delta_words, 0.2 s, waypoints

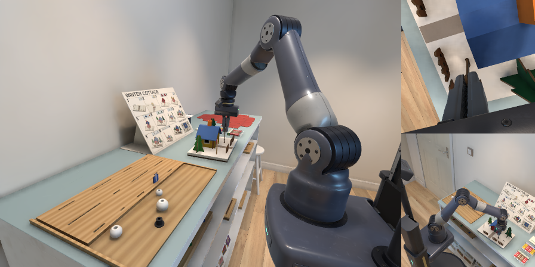R 133 267 935, 0 100 0, -95 0 32, 4. Base. Camera 356, 1 30 95, 100 -3 0

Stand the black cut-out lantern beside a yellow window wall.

R left 1 down 1 cw 1 open 5 B500500500
